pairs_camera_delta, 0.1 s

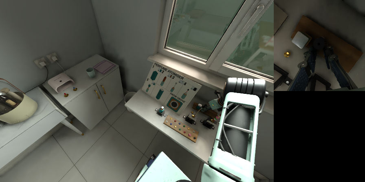R 569 156 846, -4 44 90, 98 -16 13, 20. Base. Camera 798, 0 -62 -78

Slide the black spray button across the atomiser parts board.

position x=-2 y=-1 z=+2 rotation rx=+1.0 ry=+1.9 rz=+2.8
